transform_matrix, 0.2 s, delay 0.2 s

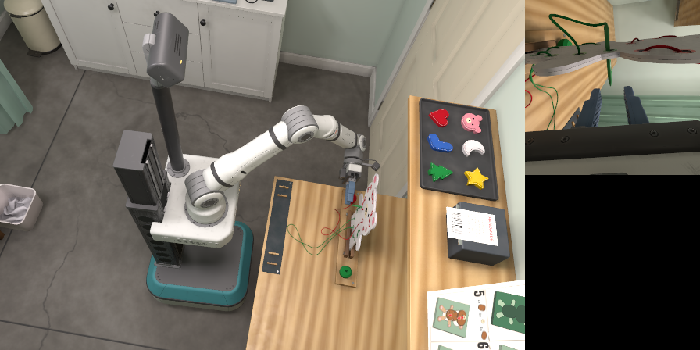R 578 53 208, -5 -98 -17, -1 -17 98, 30. Base. Camera 239 -630 1615, 1 47 -89, 99 11 7
matrix: 0.999 -0.008 -0.050 0.578 -0.051 -0.173 -0.984 0.053 -0.001 0.985 -0.173 0.208; gripper: 0.030
base: 0.000 0.000 0.000

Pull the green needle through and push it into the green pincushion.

matrix: 0.999 -0.019 -0.049 0.585 -0.052 -0.172 -0.984 0.043 0.010 0.985 -0.173 0.205
